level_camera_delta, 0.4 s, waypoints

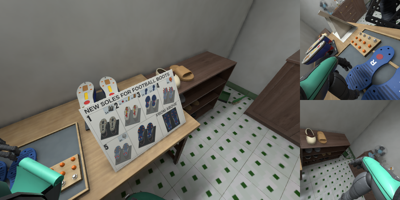R 463 4 208, 0 100 0, 34 0 94, 96, tips 15 -12 123, 21 106 124, 4 106 125, -13 107 122, -28 104 102. L -590 462 154, -3 100 -1, -93 -3 -37, 64, tips 15 -7 124, 24 -86 125, 7 -87 125, -10 -40 66, -21 -39 59. Base. Head 20 39. Camera 555, -3 71 71, 100 4 0

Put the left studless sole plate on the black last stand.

R500500500 L500500500500500500501t500500500i500500500m500500500r500500500l499500500 B497494588
